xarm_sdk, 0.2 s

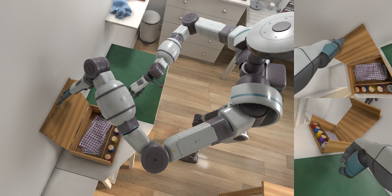R 633 75 89, 20 22 -96, 68 67 29, 17, tips 22 39 153, 30 77 155, 5 76 155. L 796 347 401, -23 20 -95, -93 -35 16, 35, tips 73 -128 92, 38 -177 119, 6 -190 126. Base. Camera 440 741 1328, 7 -49 -87, -95 -29 9
right.set_servo_cartesian([633.3, 74.8, 88.8, 163.0, -0.7, 134.9])
right.set_gripper_position(123)
right.move_thumb(21.6, 39.2, 153.0)
right.move_index(30.0, 77.2, 155.0)
right.move_middle(5.3, 76.3, 154.6)
left.set_servo_cartesian([796.1, 347.3, 401.5, 170.7, 15.2, -71.9])
left.set_gripper_position(249)
left.move_thumb(72.5, -128.1, 91.7)
left.move_index(37.5, -177.1, 119.2)
left.move_middle(6.2, -189.7, 126.0)
base.move(0.0, 0.0, 0.0)

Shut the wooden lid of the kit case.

right.set_servo_cartesian([632.9, 74.9, 89.0, 163.0, -0.8, 135.0])
right.set_gripper_position(122)
right.move_thumb(21.8, 38.8, 153.3)
right.move_index(30.0, 77.1, 155.0)
right.move_middle(5.2, 76.4, 154.6)
left.set_servo_cartesian([810.9, 347.2, 390.4, 171.1, 15.1, -71.9])
left.move_thumb(72.3, -128.2, 91.7)
left.move_index(38.0, -177.0, 119.9)
left.move_middle(6.0, -189.2, 126.2)
base.move(-0.1, 0.1, 0.0)
